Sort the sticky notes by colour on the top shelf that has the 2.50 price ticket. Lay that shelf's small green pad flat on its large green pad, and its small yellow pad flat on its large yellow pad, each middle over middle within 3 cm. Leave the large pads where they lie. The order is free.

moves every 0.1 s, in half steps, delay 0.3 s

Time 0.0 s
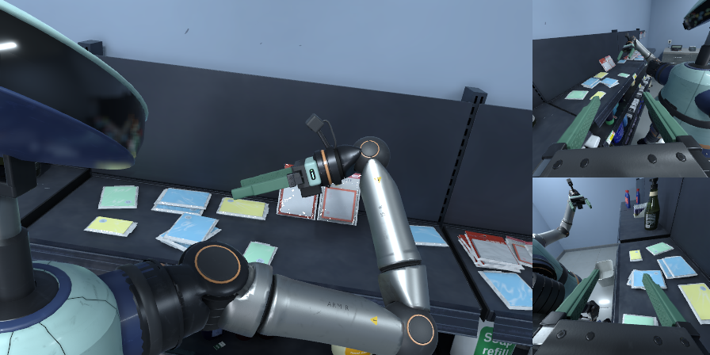C523 R493581426408538504513523596080e560606372 L374566388591524534536496407080e327604319

hold
R490502502
R475506508500500498500
R452512515502498491500
R431520522504498483500
R424524526504496474500
R426524526503496469492
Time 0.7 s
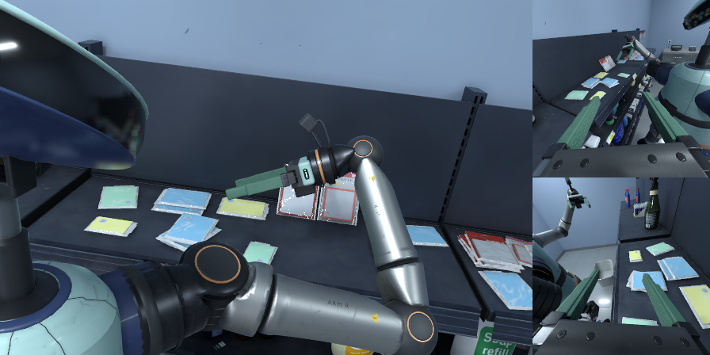C523 R489582428408539504513523597080e561606373 L374566388591524534536496407080e327604319

R430522525504496466500
R430522525506496466500
R432522524505496468500
R432522524505496468500
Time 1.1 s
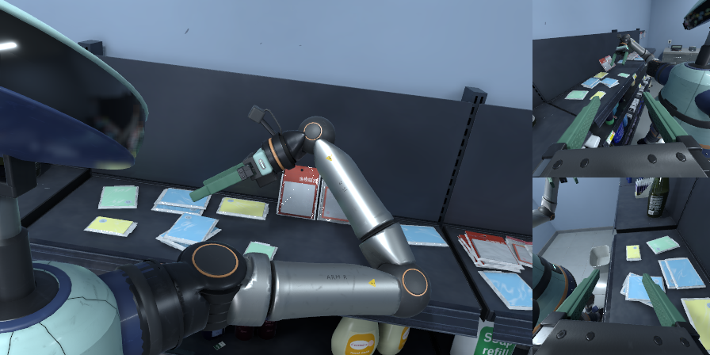C523 R473587433418557502514517598075e560597386 L374566388591524534536496407080e327604319

R430522525506496466500
R432522524506496466500
R430524525504496466500e389498613
R430526525504496466500e388488590
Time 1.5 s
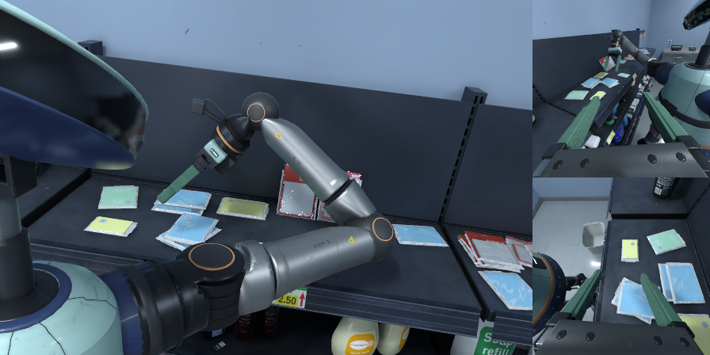C523 R458592437435576502513509599072e551589410 L374566388591524534536496407080e327604319

R430532525506496472500e397492568
R425540524505496478500e407500551
R439542519501498487500e435500530
R462536511501500496500e470508513
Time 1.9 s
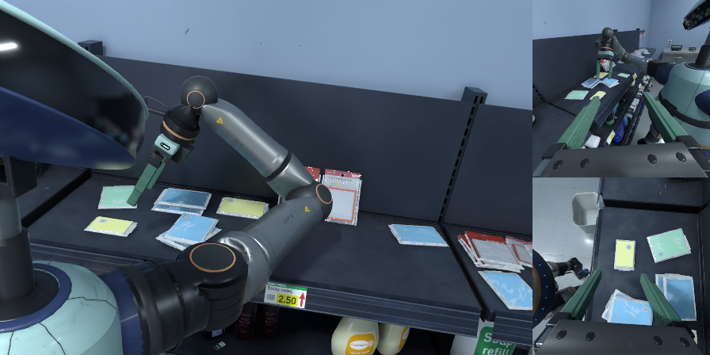C523 R442598442457590503511502599072e528588434 L374566388591524534536496407080e327604319

R482524504e493510504
hold
hold
hold
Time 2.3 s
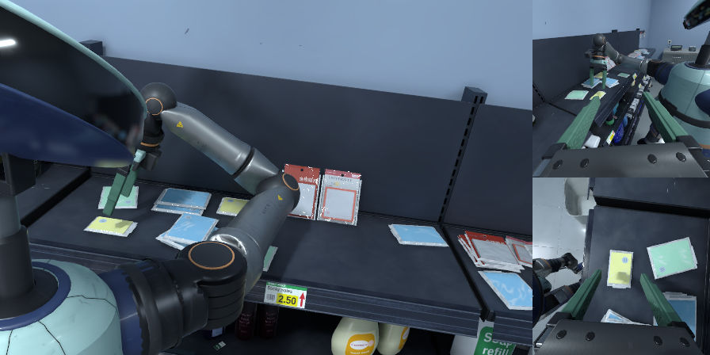C523 R431606446465593503510500599072e513588441 L374566388591524534536496407080e327603319

R500500500
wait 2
R494516499500500500495
R486532501
R484540502
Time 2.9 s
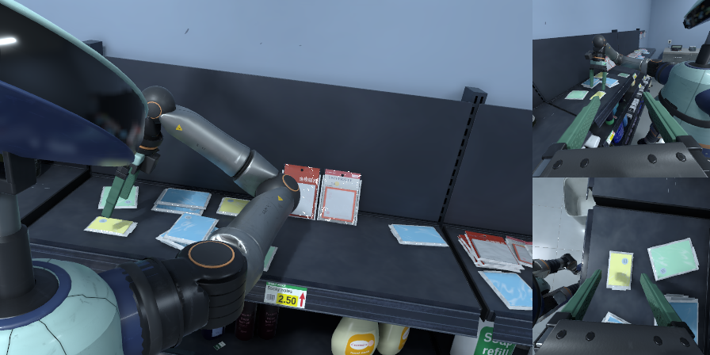C523 R431607446464593504510500599072e513589441 L374566388591524534536496407080e327603319

R484542500
R488536501
R494526499
R498512500
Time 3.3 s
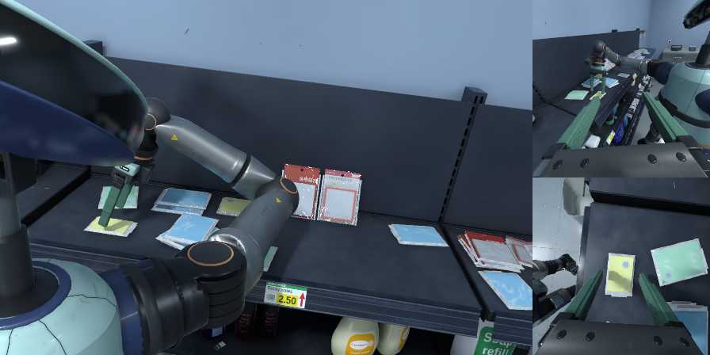C523 R428613446464593504510500599067e513591441 L374566388591524534536496407080e327603319

hold
hold
R500500500500502500473
hold
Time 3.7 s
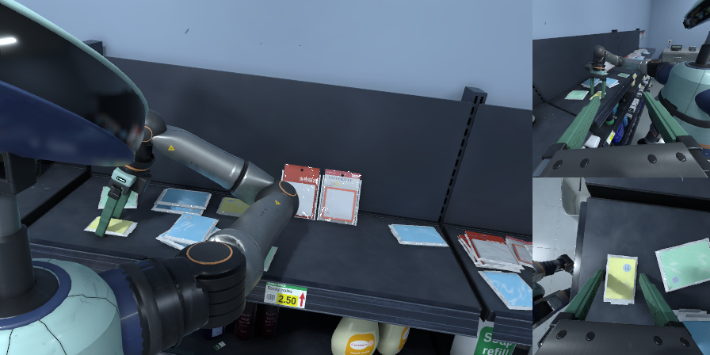C523 R427618446464593504510500599067e513593441 L374566388591524534536496407080e327603319

hold
hold
hold
hold
hold
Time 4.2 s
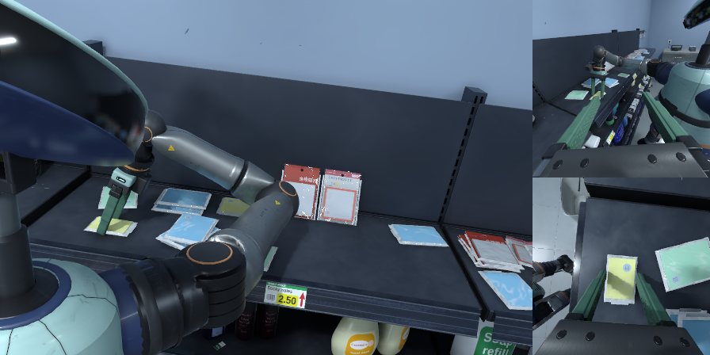C523 R427618446464593504511500599052e513593441 L374566388591524534536496407080e327603319

hold
R500480500
R500462500
R500454500
R500458500
R500472500
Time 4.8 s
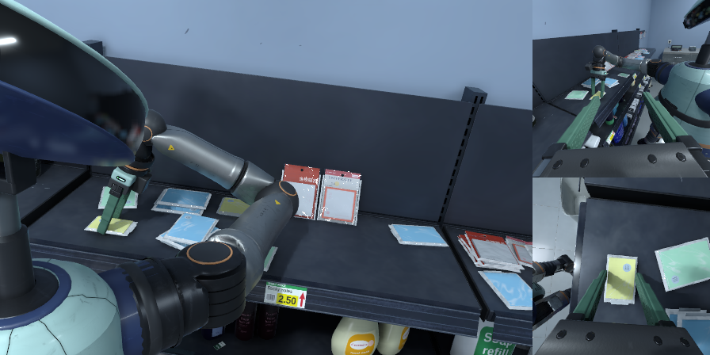C523 R427617446464593504511500599052e513593442 L374566388591524534536496407080e327603319

hold
hold
hold
R518498508
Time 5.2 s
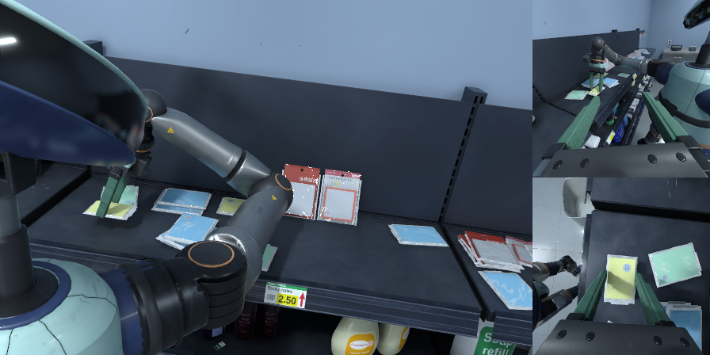C523 R427608446464593504511500599052e510590442 L374566388591524534536496407080e327603319

R537496518500506500500
R556494528500516500500
R570494535500526500500
R569494533500534500500
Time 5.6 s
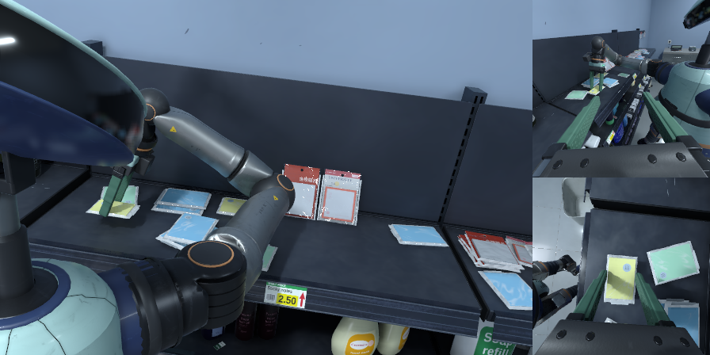C523 R429608447464593504512500599052e511590442 L374566388591524534536496407080e327603319

R563496530500538498500
R556498530500536498500
R559498531500536500500
R561498531500538500500
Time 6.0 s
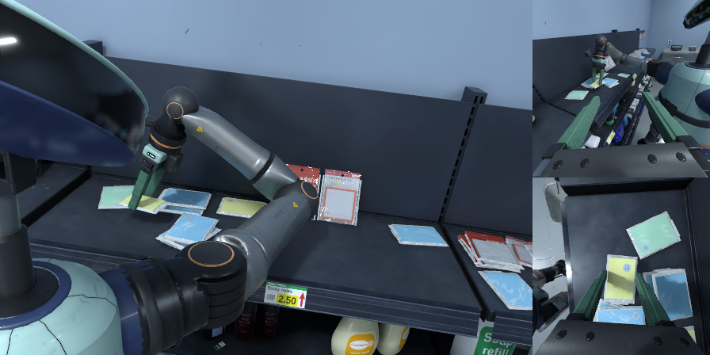C523 R443607454466593512532500595052e522590437 L374566388591524534536496407080e327603319

R558498529500538500500
R558498529500538500500
R558500529500536500500
R560500529500536500500
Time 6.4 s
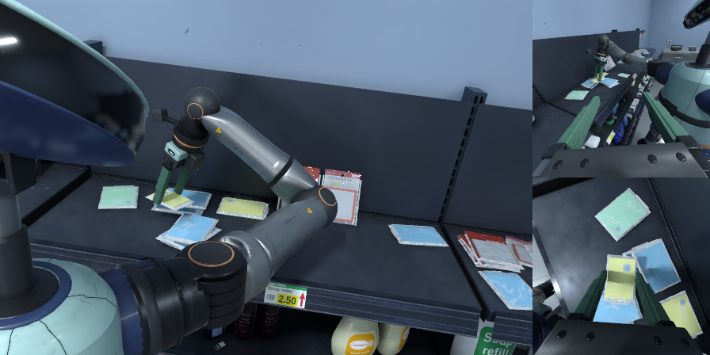C523 R456606461471593520557500582052e530589432 L374566388591524534536496407080e327603319

R560500527500536500500
R558500527502538500500
R560500529502538500500
R563500530500538500500
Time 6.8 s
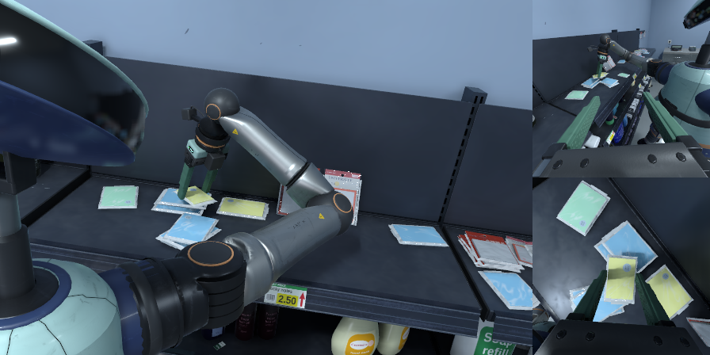C523 R469606468477593527578501563052e537589427 L374566388591524534536496407080e327603319

R567502531500536500500
R571512532500528498500e521506476
R569524533500518498500e524506472
R551534525500510500500e526502469
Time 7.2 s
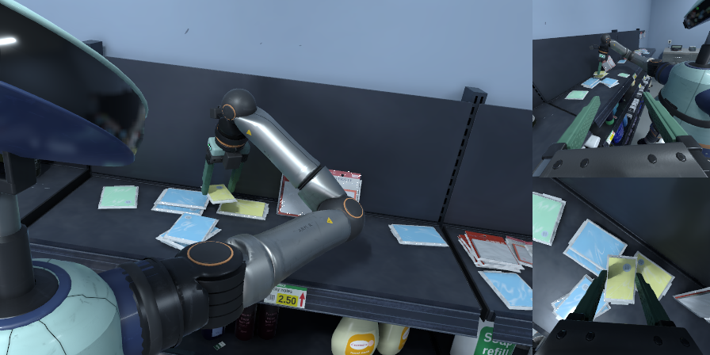C523 R482606474486593533592500539052e541589423 L374566388591524534536496407080e327603319

R526538512e523500474
R509534504e514502482
R502524501
R500512500
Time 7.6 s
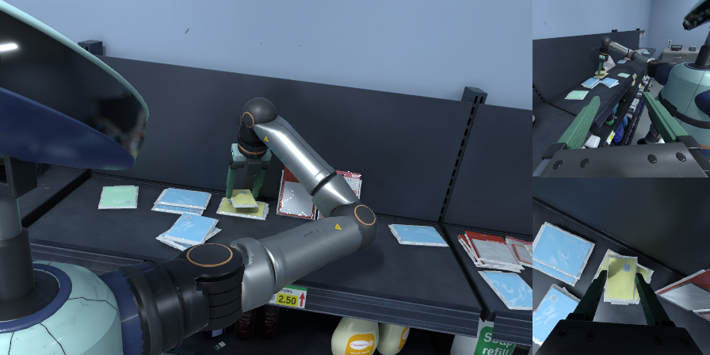C523 R495612481490593534596500527052e546590417 L374566388591524534536496407080e327604319

hold
hold
hold
hold
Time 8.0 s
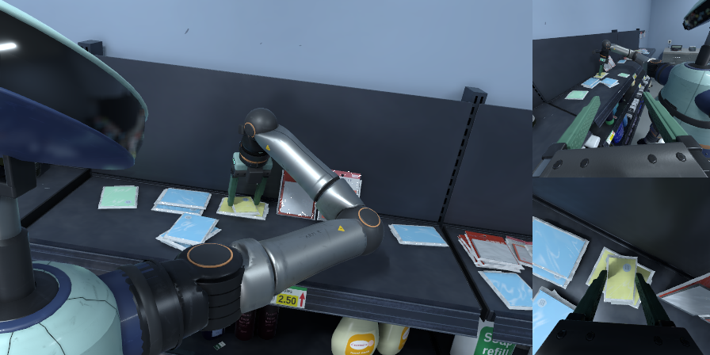C523 R495616481491593535596500527052e548590415 L374566388591524534536496407080e327604319

R500500500500500500514
hold
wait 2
R500496500
R500482500
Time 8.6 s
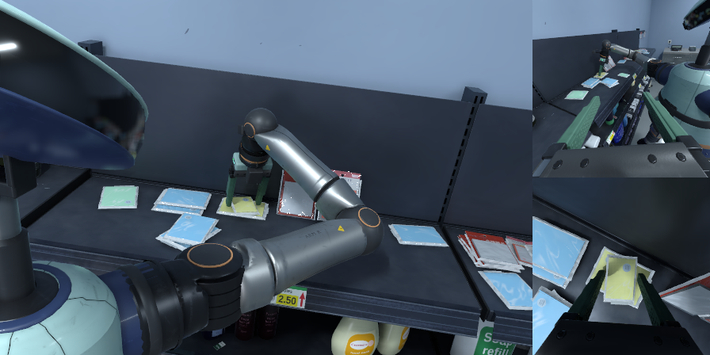C523 R495616481491593534596500527065e548590415 L374566388591524534536496407080e327604319

R499466496
R505450478500506500500
R510444456498514500506
R515458435498524500500
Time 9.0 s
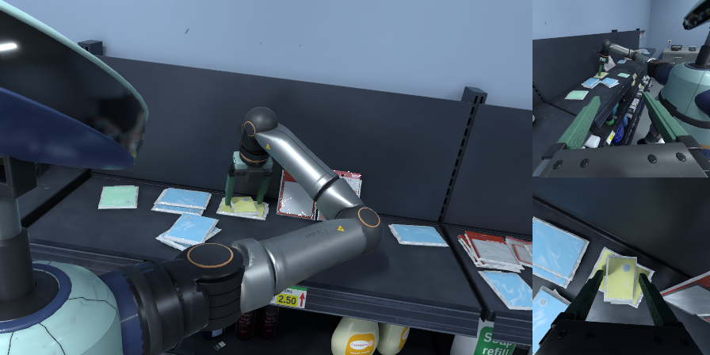C523 R495615481491593535596500527066e548590415 L374566388591524534536496407080e327604319

R520482419498532500500
R522496412498534500500
R522504411496534501500
R522508409496536501500e528490446
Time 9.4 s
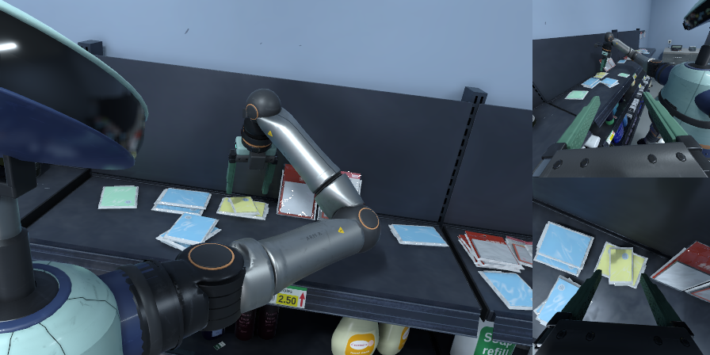C523 R497604472494594535598500517072e548590415 L374566388591524534536496407080e327604319

R522510409496534501500e530480435
R522512411496528499500e531472423
R521516415496522499500e528466409
R514518437498512500500e519468413
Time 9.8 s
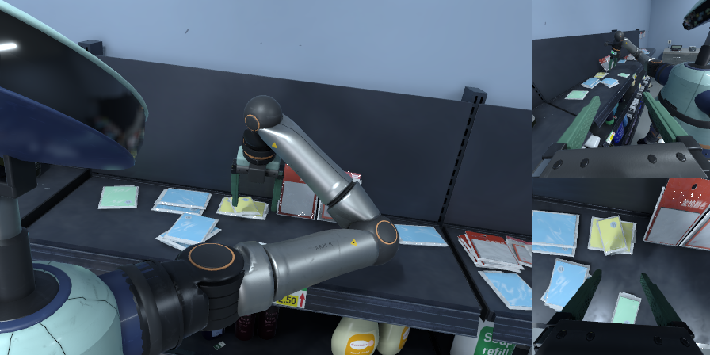C523 R502604453502594534600501491072e554589405 L374566388591524534536496407080e327604319

R510518463498504500500e513480431
R504512483e505488462
hold
hold
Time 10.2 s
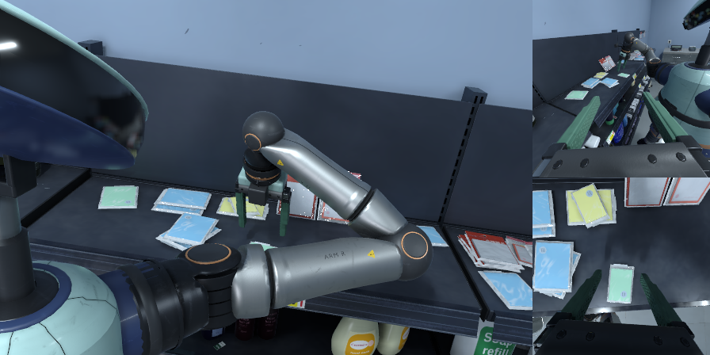C523 R507607436508594532597500476072e559582388 L374566388591524534536496407080e327604319

hold
hold
R499512504500500500495e500492490
R498526509e499482478
R498532509e499484480
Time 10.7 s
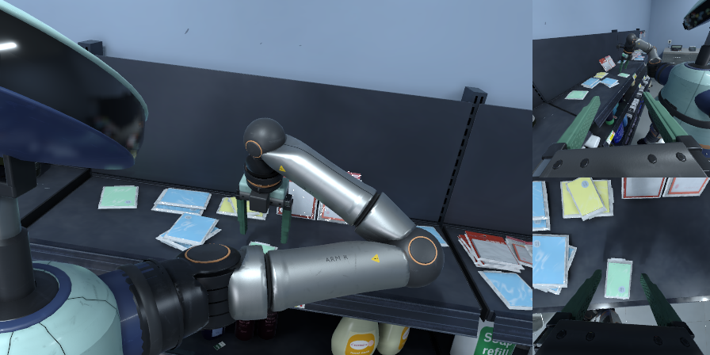C523 R508609434508595532597500475072e560581383 L374566388591524534536496407080e327604319

R498532509e502498489
R500528508
R501520506
R500510502
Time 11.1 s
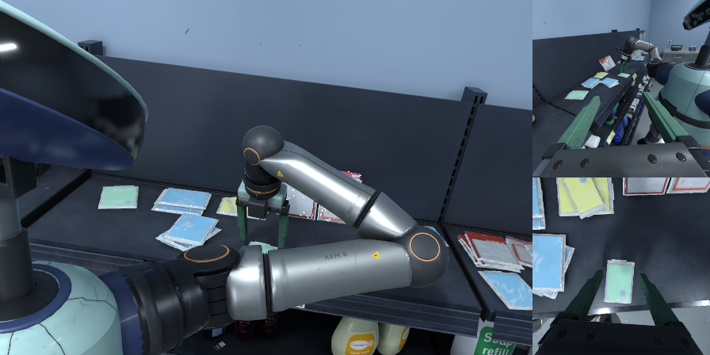C523 R507613435508595531597500475067e560578380 L374566388591524534536496407080e327604319

hold
hold
R500500500500500500473
hold
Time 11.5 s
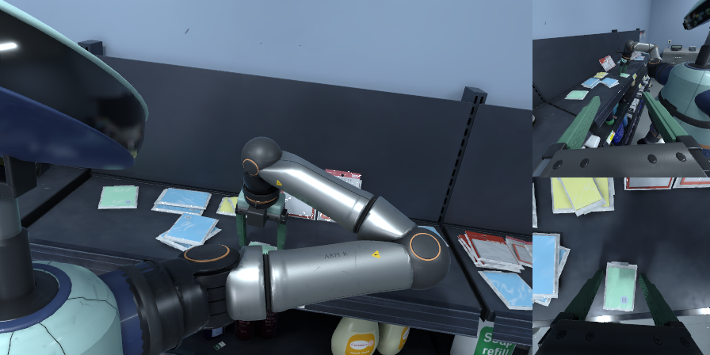C523 R507618437508595532597500475067e560579379 L374566388591524534536496407080e327604319

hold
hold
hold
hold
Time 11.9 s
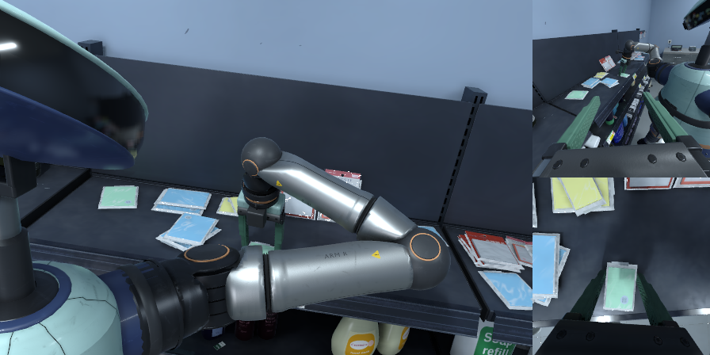C523 R507618437508595532597500475053e560579379 L374566388591524534536496407080e327604319

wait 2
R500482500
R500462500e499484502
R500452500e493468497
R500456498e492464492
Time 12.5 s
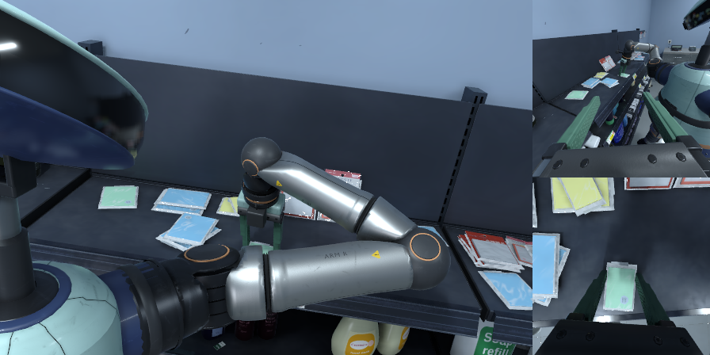C523 R507618437508595532597500475052e560579379 L374566388591524534536496407080e327604319

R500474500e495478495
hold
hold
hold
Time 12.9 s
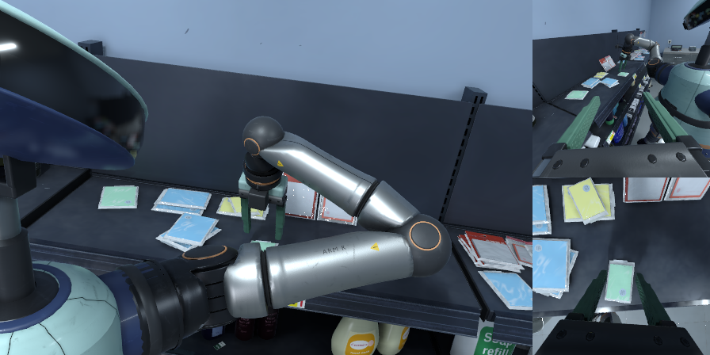C523 R507608436508595532597500475053e559573379 L374566388591524534536496407080e327604319

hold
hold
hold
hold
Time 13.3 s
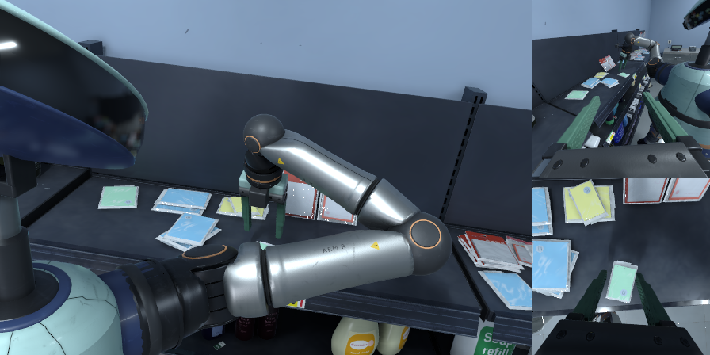C523 R507608437508595532597500475053e559573379 L374566388591524534536496407080e327604319

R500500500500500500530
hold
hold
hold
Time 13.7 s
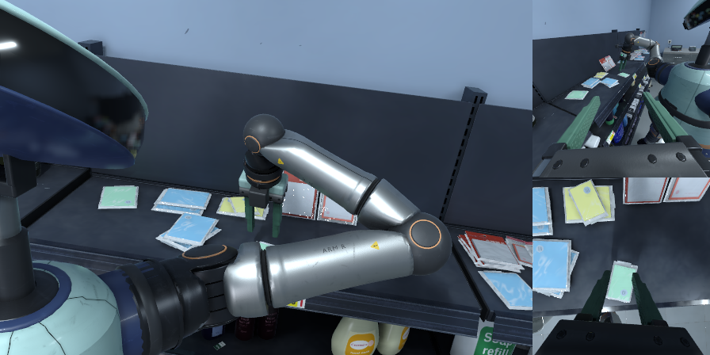C523 R507608437508595532597500475040e559573379 L374566388591524534536496407080e327604319

hold
hold
hold
hold
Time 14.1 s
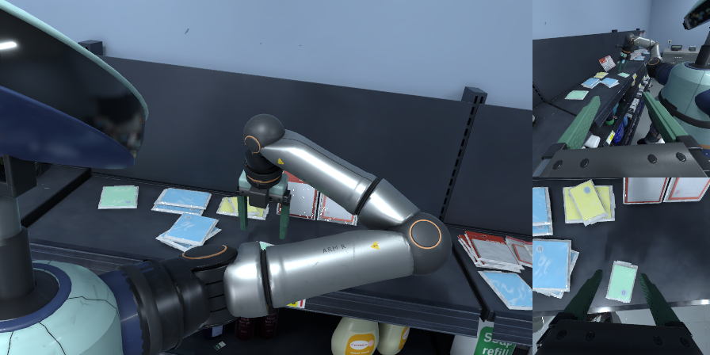C523 R507608437508595532597500475072e559573379 L374566388591524534536496407080e327604319

R502508500500504500495
R504518499500508500500
R506522499500512500500
R508524498500516500500
R506526499500514500500
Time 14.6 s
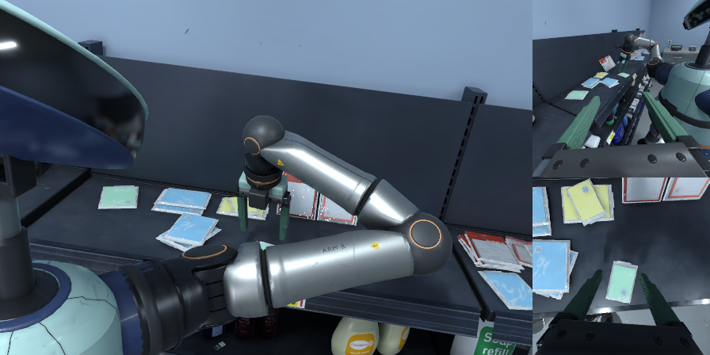C523 R507609437509595531596500473067e559573378 L374566388591524534536496407080e327603319

R504526501500510500500
R502522501
R502518501
R500510502
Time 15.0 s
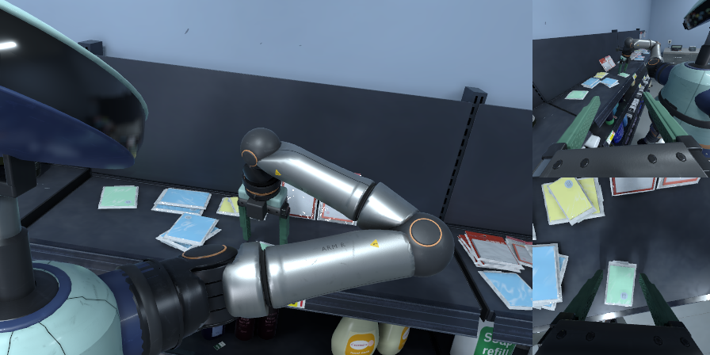C523 R509615436512595530593500464067e559572377 L374566388591524534536496407080e327603319

hold
hold
R500500500500500500473
hold
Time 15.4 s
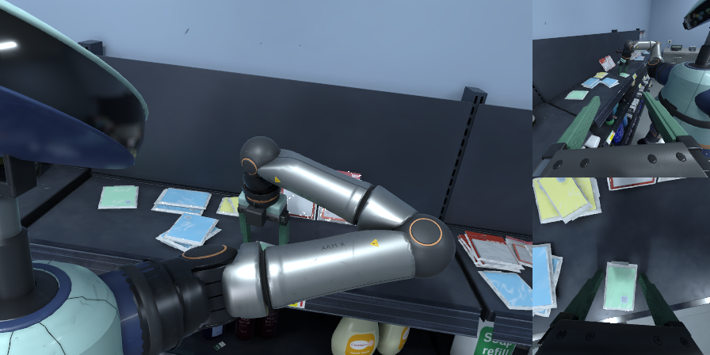C523 R509618437512595530593500462067e559572376 L374566388591524534536496407080e327604319

hold
hold
hold
hold
hold
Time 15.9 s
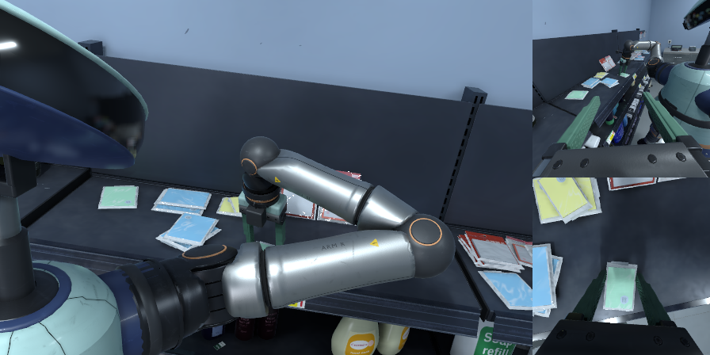C523 R509618437512595530593500462052e559572376 L374566388591524534536496407080e327604319

hold
R500480500
R500462500
R500454500
R500458500
R500474500
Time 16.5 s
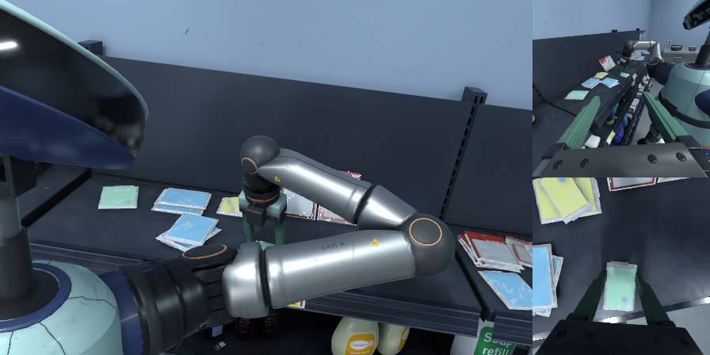C523 R509616437512595530593500462052e559572377 L374566388591524534536496407080e327604319

hold
hold
hold
R484498510
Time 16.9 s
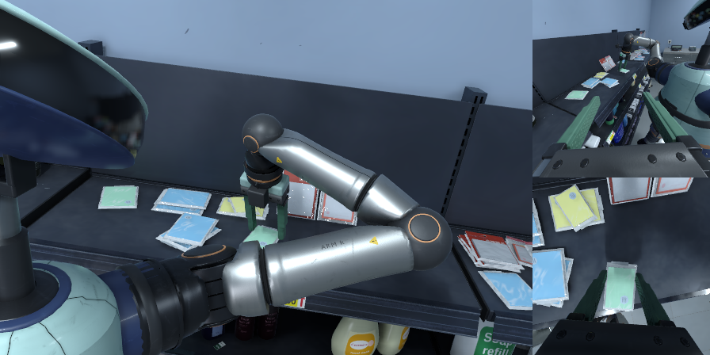C523 R509608437512595530593500463052e558570378 L374566388591524534536496407080e327604319

R464496521500498500500e487474540
R439494537502492500500e474462566
R418492546502488500500e465468595
R413494549500484500500e458480602
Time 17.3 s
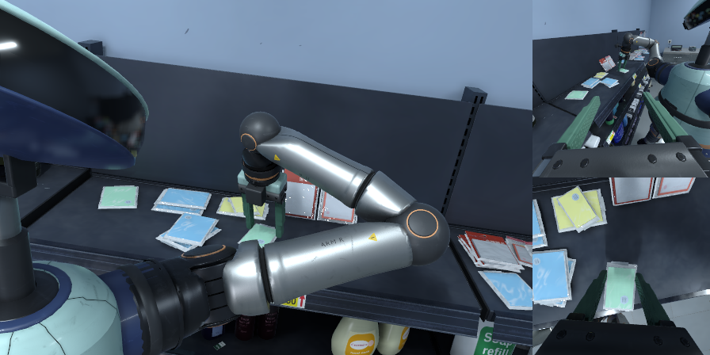C523 R507608438512595530593500463052e558570380 L374566388591524534536496407080e327604319

R418496546500480500500
R416496546500478502500e450460557
R411494548500476502500e438440543
R403496552500474502500
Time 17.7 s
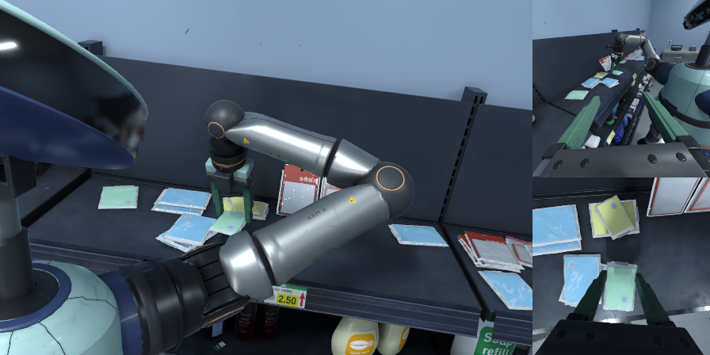C523 R490607447510595531596499472052e550563399 L374567388591524534536496407080e327604319

R400498555502472501500
R402498554502472501500
R399498553500472502500
R399498553500472502500
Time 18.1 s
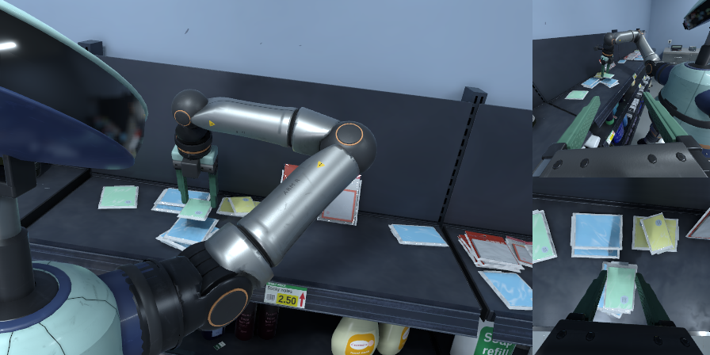C523 R471606458505595531599499488052e536551410 L374566388591524534536496407080e327603319

R401498552502472501500e420494546
R401498552502474501500e423512549
R402500554500478502500e420524552
R407504551500482500500e424534551
